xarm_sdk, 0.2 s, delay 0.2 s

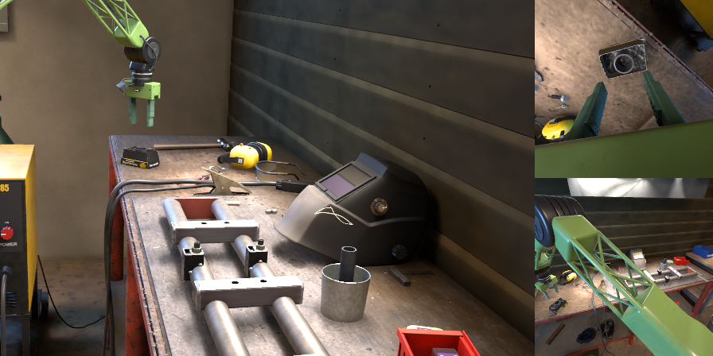R 1011 33 131, 0 0 -100, -18 98 0, 55. Base. Camera -524 -1531 561, 80 55 -26, 58 -81 7
arm.set_servo_cartesian([1010.9, 33.3, 131.0, -179.9, 0.3, -169.6])
arm.set_gripper_position(452)
base.move(0.0, 0.0, 0.0)

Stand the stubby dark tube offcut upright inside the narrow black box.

arm.set_servo_cartesian([1010.9, 33.3, 148.0, -180.0, 0.2, -169.6])
base.move(0.0, 0.1, 0.0)
